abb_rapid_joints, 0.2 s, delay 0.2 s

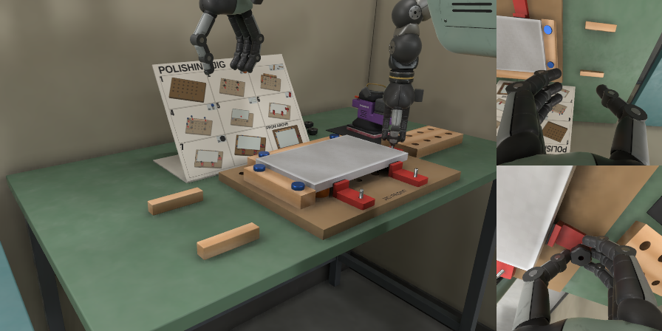R joints 95 35 -125 110 -59 -7 -153, 452 -189 73, 0 0 -100, 70 -71 0, 25, tips 0 -20 145, 23 14 145, 0 23 147, -23 13 145. L joints 139 67 -128 134 -84 18 72, 381 333 304, 0 0 -100, -19 98 0, 54, tips 0 37 145, 23 -35 146, 0 -35 146, -23 -35 146. Torso joints 871. Base. Camera -336 654 405, 83 -43 -36, -45 -89 0
T_ROB_R: MoveAbsJ [94.9,35.2,-124.6,110.0,-58.7,-6.6,-153.0], vmax, fine, tool0;
T_ROB_R: g_MoveTo 25.1;
T_ROB_R: Set_thumb [0.0,-19.6,144.8];
T_ROB_R: Set_index [23.0,13.8,144.7];
T_ROB_R: Set_middle [0.0,23.2,147.2];
T_ROB_R: Set_ring [-23.0,12.9,144.9];
T_ROB_L: MoveAbsJ [138.6,67.5,-127.8,133.8,-84.0,17.6,72.2], vmax, fine, tool0;
T_ROB_L: g_MoveTo 53.6;
T_ROB_L: Set_thumb [0.0,36.6,144.6];
T_ROB_L: Set_index [23.0,-35.3,146.2];
T_ROB_L: Set_middle [0.0,-34.7,146.2];
T_ROB_L: Set_ring [-23.0,-34.8,146.3];
Set_torso [870.7];
Set_base [0.0,0.0,0.0];

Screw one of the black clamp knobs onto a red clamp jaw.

T_ROB_R: MoveAbsJ [94.8,35.2,-124.6,109.3,-58.6,-6.3,-153.6], vmax, fine, tool0;
T_ROB_R: g_MoveTo 10.0;
T_ROB_R: Set_thumb [0.0,-12.8,142.8];
T_ROB_R: Set_index [23.0,13.5,144.6];
T_ROB_R: Set_middle [0.0,9.2,143.3];
T_ROB_R: Set_ring [-23.0,13.0,145.2];
T_ROB_L: MoveAbsJ [138.6,67.4,-127.8,133.7,-84.0,17.6,72.2], vmax, fine, tool0;
T_ROB_L: g_MoveTo 54.4;
T_ROB_L: Set_thumb [0.0,37.3,144.6];
T_ROB_L: Set_index [23.0,-36.0,146.2];
T_ROB_L: Set_middle [0.0,-34.2,146.3];
T_ROB_L: Set_ring [-23.0,-35.2,146.4];
Set_base [0.0,-0.1,0.0];
